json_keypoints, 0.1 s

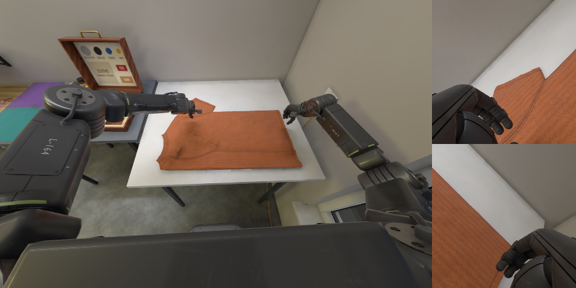R 600 -381 888, 0 0 -100, 100 4 0, 26, tips 13 21 104, 18 59 105, 3 60 105, -11 62 102, -23 63 92. L 671 90 876, 8 -2 -100, -99 11 -9, 18, tips 14 -26 103, 18 -56 105, 3 -58 104, -10 -61 103, -23 -63 91. Base. Head -3 56. Camera 125 -5 1414, 55 -3 -83, -5 -100 0
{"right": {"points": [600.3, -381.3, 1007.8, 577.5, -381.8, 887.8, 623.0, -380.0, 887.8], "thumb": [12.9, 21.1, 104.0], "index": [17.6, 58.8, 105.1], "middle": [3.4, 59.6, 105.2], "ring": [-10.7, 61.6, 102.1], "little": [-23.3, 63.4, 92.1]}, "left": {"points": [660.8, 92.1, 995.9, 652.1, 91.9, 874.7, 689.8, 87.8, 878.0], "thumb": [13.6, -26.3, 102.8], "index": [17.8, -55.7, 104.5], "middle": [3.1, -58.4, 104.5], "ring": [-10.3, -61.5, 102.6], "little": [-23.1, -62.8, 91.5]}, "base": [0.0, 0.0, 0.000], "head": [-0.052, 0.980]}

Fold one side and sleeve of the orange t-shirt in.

{"right": {"points": [612.8, -377.8, 1016.0, 588.7, -379.4, 895.9, 637.6, -376.5, 896.1], "thumb": [12.8, 19.3, 104.3], "index": [17.6, 60.6, 105.1], "middle": [3.4, 60.0, 105.3], "ring": [-10.7, 61.5, 102.0], "little": [-23.3, 63.2, 92.1]}, "left": {"points": [680.3, 106.5, 1011.1, 659.8, 106.2, 890.3, 709.6, 104.5, 892.1], "thumb": [12.5, -18.2, 104.6], "index": [17.8, -61.0, 105.6], "middle": [3.1, -60.6, 105.5], "ring": [-10.3, -62.2, 102.6], "little": [-23.1, -62.7, 91.5]}, "base": [0.1, 0.0, 0.000]}
